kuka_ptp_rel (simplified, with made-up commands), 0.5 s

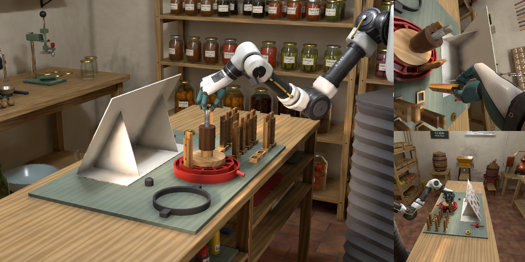R joints 32 13 95 -15 -91 -5, 540 -408 185, -9 -43 -90, 98 -21 0, 5, tips 15 37 124, 23 57 125, 6 56 125, -10 41 56, -22 41 51. Torso joints 415. Base. Camera 1571 1017 639, -54 -79 -29, -82 57 0

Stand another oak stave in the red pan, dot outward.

PTP_REL {A1 -1.00, A2 11.11, A3 2.50, A4 32.57, A5 6.28, A6 -23.31}
GRIP(0.0)
SET_little({little_x -0.5, little_y 1.3, little_z -1.1})
